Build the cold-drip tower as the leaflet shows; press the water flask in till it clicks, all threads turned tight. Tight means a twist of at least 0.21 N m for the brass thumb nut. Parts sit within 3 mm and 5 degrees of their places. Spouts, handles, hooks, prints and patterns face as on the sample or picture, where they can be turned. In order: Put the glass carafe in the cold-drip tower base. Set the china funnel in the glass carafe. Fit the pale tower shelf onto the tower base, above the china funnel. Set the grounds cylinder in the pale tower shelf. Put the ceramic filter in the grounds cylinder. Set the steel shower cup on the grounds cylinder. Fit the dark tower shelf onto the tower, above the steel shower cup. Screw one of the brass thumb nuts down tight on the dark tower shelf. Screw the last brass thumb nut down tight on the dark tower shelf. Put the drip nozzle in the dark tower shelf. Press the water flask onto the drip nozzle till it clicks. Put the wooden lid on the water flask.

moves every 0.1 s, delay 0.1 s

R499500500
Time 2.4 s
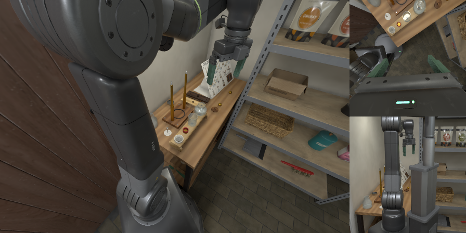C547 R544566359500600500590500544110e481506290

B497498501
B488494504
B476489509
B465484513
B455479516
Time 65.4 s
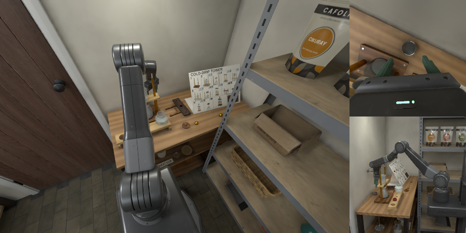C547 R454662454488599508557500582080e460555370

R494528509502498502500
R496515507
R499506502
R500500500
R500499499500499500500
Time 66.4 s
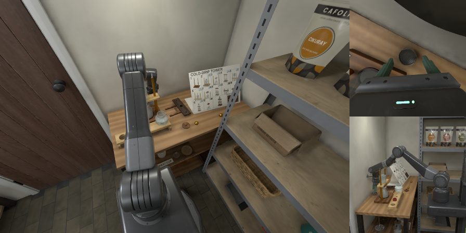C547 R453674457486599509555500584080e459563375

R500517499
R500516498
R500513499
hold
R500501499
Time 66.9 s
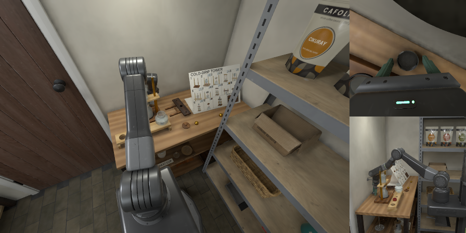C547 R453681457486599509555500584080e458567377

hold
R500499499501501500460
R499499499501501500460
R499499499500500500460
hold
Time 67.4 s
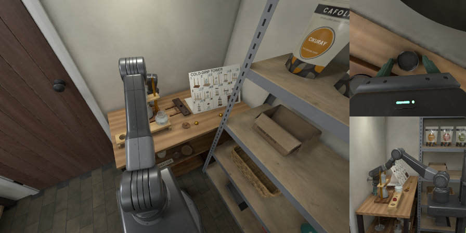C547 R452681457486598510555500583079e458567377

hold
R500499499500500500460
R500499499500500500490
R500499499500500500490
R500499499500500500490
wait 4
R500490498
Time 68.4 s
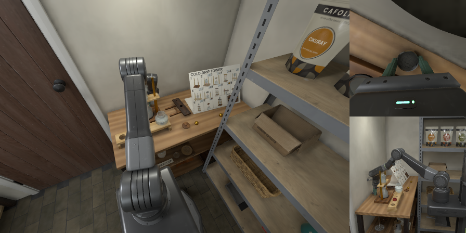C547 R453681457486599509555500583058e458567377

R500480497
R501469494501498500500
R502463491500497500500
R502455490500497500500
R501450490500497500500
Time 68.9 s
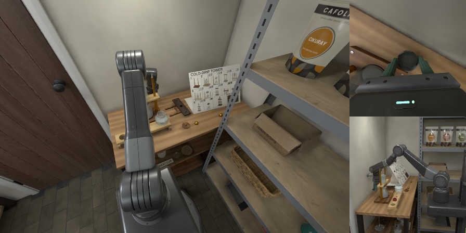C547 R453665454485598509553500585058e460556370

R500446492
R500445493
R500444494500501500500
R499445493500502500500
R499446490500505500500
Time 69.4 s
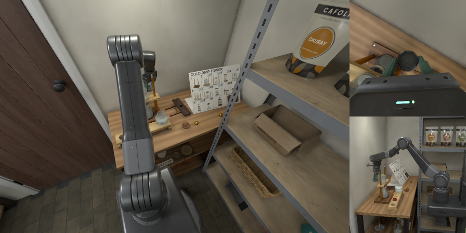C547 R453636450485598510552499585058e461541359

R498448484499509500500
R496455475499513500500
R493464468500516500500
R489475464500518500500
R488484463500519500500
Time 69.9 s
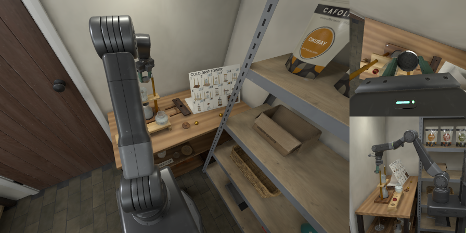C547 R451615437488598513572500569058e461526342

R490493463500519500500
R494497463500518500500
R499500468500515500500
R503501476500512500500
R503501487499507500500
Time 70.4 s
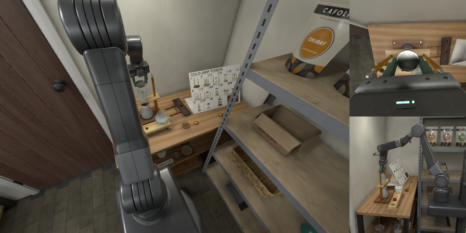C547 R449614421492598516589500545058e462517327

R501500495
hold
hold
R500505499501500500500
R500511499
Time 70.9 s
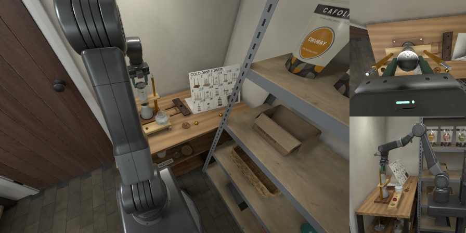C547 R449615420493598516590500543058e462517327

R500513499
R501511499
R501509498
R500507499
R500504499
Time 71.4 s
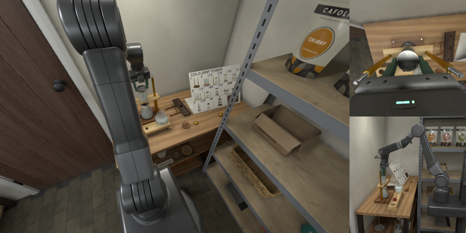C547 R449621419493598516590500543058e461518329

hold
hold
R500500499500500500516
hold
hold
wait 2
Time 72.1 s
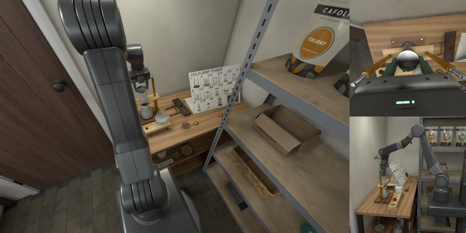C547 R449621419493598516590500543074e461518329

hold
R500493499
R500483499
R502477496
R505476490500499499500
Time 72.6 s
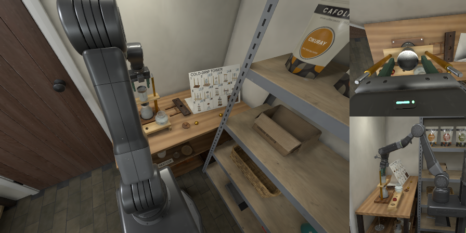C547 R449617419492598516590500543074e462517327

R511485481499499499500
R519499473498498498500
R530512476498498497500
R539519486498497496500
R545522499497497496516
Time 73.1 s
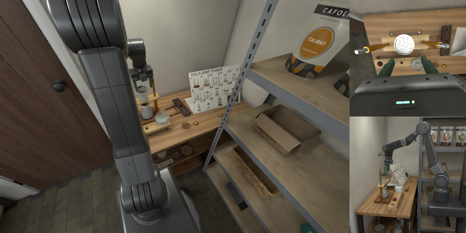C547 R459615410496599514589498546074e466514321

R547524510496498497500
R546525518496499497500
R544527521496499498500
R542529521495499498500
R540531521495499499500
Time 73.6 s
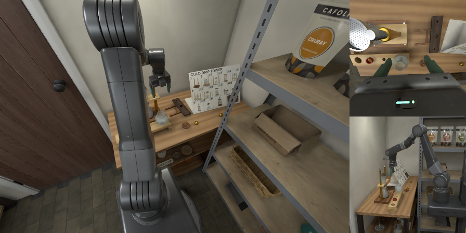C547 R483629417500600506587497549090e473522338

R536534522496500500500
R532537523497500500500
R528539524499500500500
R523541525501500499500
R519543525502501498500
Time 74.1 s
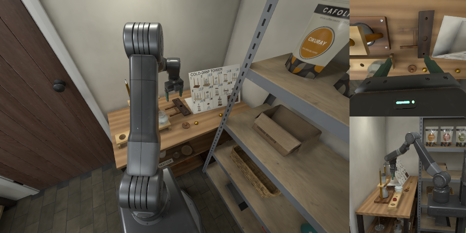C547 R501649430500600500587500550090e481539359

R516543526503501496500
R514537523503501496500
R510526517503500496500
R507514510
hold
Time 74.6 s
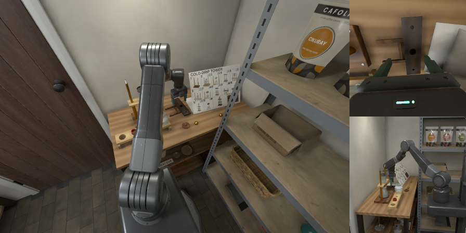C547 R508668442506600503587494549090e483553370

R500500500
hold
hold
hold
R500505500500501500500
R499511500499502499500
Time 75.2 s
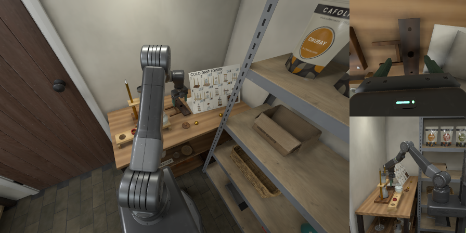C547 R509669443506600504587493549090e483554371

R499517500
R499518499500501500500
R500516499
R500512499
R499507499
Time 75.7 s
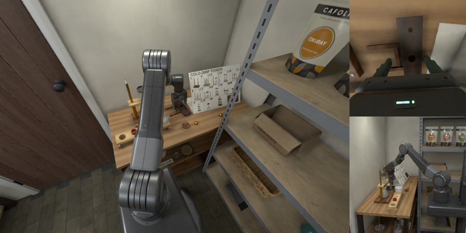C547 R509678443506600503588493547090e483560374

hold
hold
R500498499500500500460
R500499499500500500460
R500499499500500500460
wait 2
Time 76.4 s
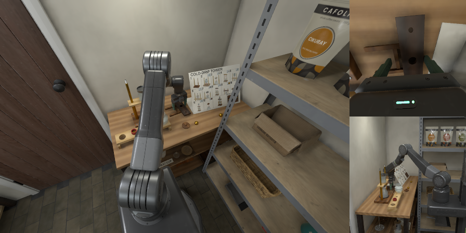C547 R509679443506600503588493547085e483560374

R500499499500500500460
R500499499500500500460
R500499499500500500490
R499499499500500500490
R499499499500500500490
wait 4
R500488499
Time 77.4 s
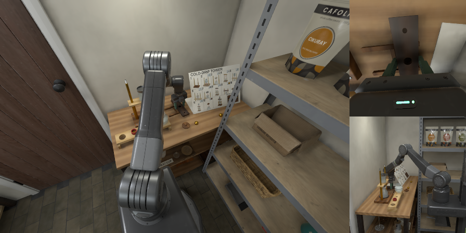C547 R509679443506600503588493547057e483560374

R499476499
R497461498501496500500
R493453497500491500500
R489446498500486500500
R486446498500483500500
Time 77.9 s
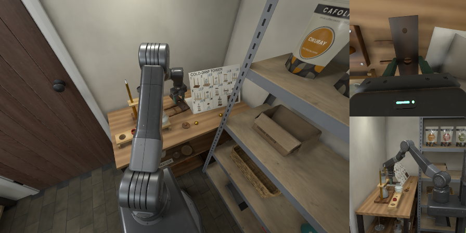C547 R506659443506600504582493557057e481548367

R484446498500481500500
R482447499500481500500
R480448500500481500500
R479448500500481500500
R478448501500481500500
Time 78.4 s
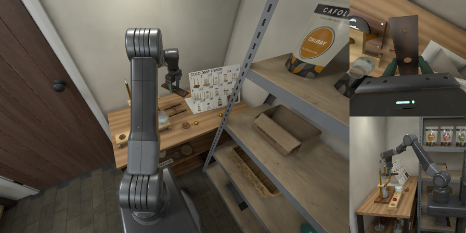C547 R496631443504600506557493582057e477536356

R476448501500481500500
R475449501500481500500
R474450500500481500500
R473454497500482500500
R471457495500481500500
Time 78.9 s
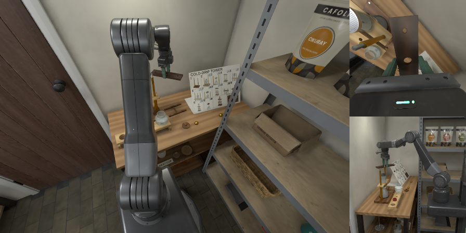C547 R483605443502600507525493597057e471529348

R470463491500481500500
R470469487500481500500
R469476482500481500500
R468481478500481500500
R467488474500481501500
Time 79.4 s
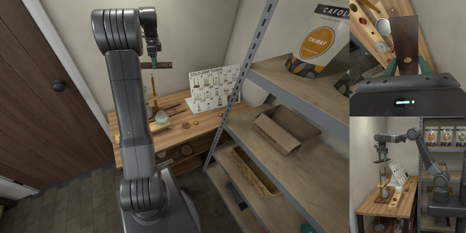C547 R467590436500600507489493599057e466523339

R466495471500481501500
R465502468500482500500
R466507468500483500500
R476512475500488500500
R486514485500493500500
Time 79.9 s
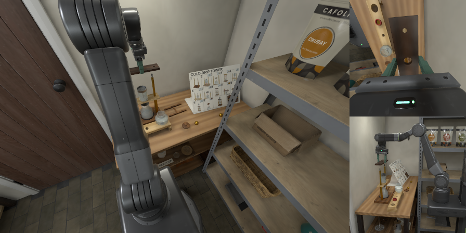C547 R451592421498600507460493591057e462517327

R494510493
hold
hold
hold
hold
hold
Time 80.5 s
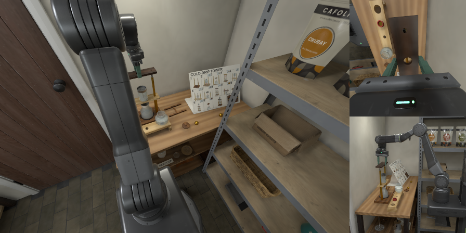C547 R449595419497600507458493590057e462516326

R501503499500499501500
R501507499
R501512499
R500515498
R500515498
R500512499
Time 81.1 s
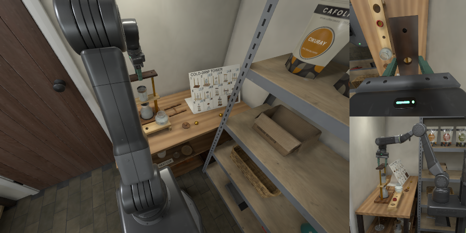C547 R449601419496600506457493590057e462517327

R500506499
hold
hold
R500500499500500500517
hold
hold
